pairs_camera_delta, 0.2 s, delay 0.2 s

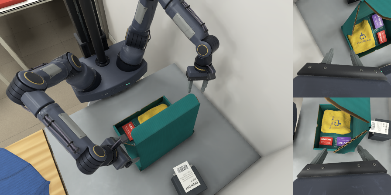R -77 215 765, 41 12 91, 66 64 -38, 100. L 231 -38 863, 0 71 71, -100 5 -6, 54. Base. Camera 985, 0 -51 -86

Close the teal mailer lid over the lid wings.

R: position x=+0 y=+0 z=+0 rotation rx=+0.0 ry=-0.1 rz=+0.0 grip=-1 | L: position x=+11 y=-1 z=-6 rotation rx=+4.3 ry=-7.2 rz=-11.5 grip=+8 | base forward=+0 left=+0 turn_left=+0.0
